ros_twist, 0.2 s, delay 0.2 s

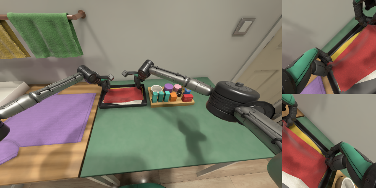R 679 -39 831, 0 0 -100, 98 18 0, 0, tips 16 43 122, 23 57 125, 5 54 123, -10 43 56, -22 42 51. L 667 168 821, -1 0 -100, -99 17 1, 0, tips 16 -44 122, 24 -57 125, 6 -54 124, -10 -43 56, -22 -42 51. Base. Head -5 36. Camera 150 -8 1280, 71 -7 -70, -9 -100 1

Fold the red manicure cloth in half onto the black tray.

right_twist: {linear: {x: -0.002, y: 0.002, z: 0.004}, angular: {x: 0.00, y: 0.00, z: 0.00}}
right_gripper: {position: 0.000}
right_thumb: {thumb_x: -0.002, thumb_y: -0.006, thumb_z: 0.005}
right_index: {index_x: 0.000, index_y: 0.000, index_z: 0.000}
right_middle: {middle_x: 0.000, middle_y: 0.000, middle_z: 0.000}
right_ring: {ring_x: 0.000, ring_y: 0.000, ring_z: 0.000}
right_little: {little_x: 0.000, little_y: 0.000, little_z: 0.000}
left_twist: {linear: {x: 0.000, y: 0.000, z: 0.000}, angular: {x: 0.00, y: 0.00, z: 0.00}}
left_gripper: {position: 0.000}
left_thumb: {thumb_x: -0.002, thumb_y: 0.007, thumb_z: 0.003}
left_index: {index_x: 0.000, index_y: 0.000, index_z: 0.000}
left_middle: {middle_x: 0.000, middle_y: 0.000, middle_z: 0.000}
left_ring: {ring_x: 0.000, ring_y: 0.000, ring_z: 0.000}
left_little: {little_x: 0.000, little_y: 0.000, little_z: 0.000}
cmd_vel: {linear: {x: 0.000, y: 0.000}, angular: {z: 0.00}}
head: {pan: 0.00, tilt: 0.00}
